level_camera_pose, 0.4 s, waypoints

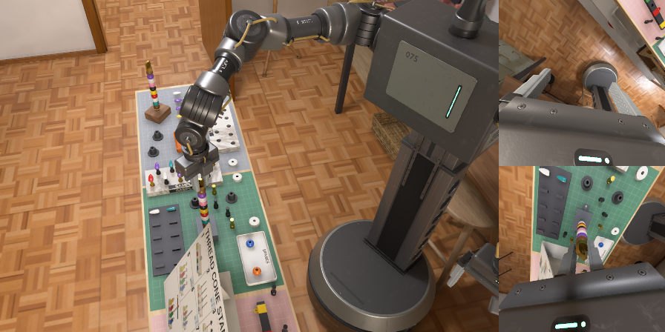R -137 921 769, 0 100 0, 72 0 69, 21. L 424 758 347, 0 100 0, -63 0 78, 110. Camera 1160, 0 74 67, 100 0 0
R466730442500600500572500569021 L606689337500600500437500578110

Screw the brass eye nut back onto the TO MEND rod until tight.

R466730442500600500598500481000
